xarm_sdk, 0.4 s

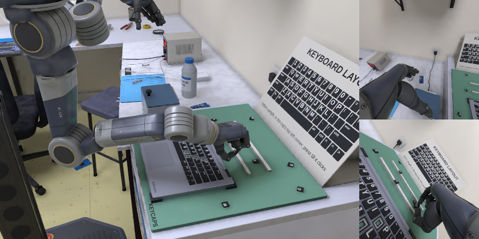R 493 -382 52, 39 -16 -91, 91 23 35, 4, tips 18 32 107, 18 58 108, 7 45 64, -10 41 58, -22 41 52. L 451 137 283, 16 -48 -86, -91 -41 6, 96, tips 15 12 123, 21 -106 124, 4 -106 125, -13 -107 122, -28 -104 102. Base. Camera 46 -962 607, 36 77 -53, 90 -43 0
right.set_servo_cartesian([493.2, -381.9, 52.2, 159.1, 13.5, 99.4])
right.set_gripper_position(36)
right.move_thumb(18.0, 32.2, 107.3)
right.move_index(18.5, 58.0, 108.5)
right.move_middle(6.5, 44.6, 64.4)
right.move_ring(-10.4, 41.3, 57.6)
right.move_little(-21.7, 40.8, 52.5)
left.set_servo_cartesian([451.2, 137.1, 282.8, 176.3, -30.1, -64.0])
left.set_gripper_position(850)
left.move_thumb(15.0, 12.0, 123.1)
left.move_index(21.1, -105.6, 124.2)
left.move_middle(4.0, -106.2, 125.3)
left.move_ring(-12.6, -106.9, 121.5)
left.move_little(-28.2, -104.4, 102.2)
base.move(0.0, 0.0, 0.0)

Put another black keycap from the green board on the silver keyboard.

right.set_servo_cartesian([458.4, -293.6, 52.5, 160.8, 3.8, 88.0])
right.set_gripper_position(0)
right.move_thumb(18.4, 36.9, 104.6)
right.move_index(19.5, 52.0, 105.5)
right.move_middle(6.5, 44.7, 64.5)
right.move_ring(-10.6, 41.5, 57.3)
right.move_little(-21.4, 40.8, 52.4)
base.move(0.1, 0.0, 0.0)
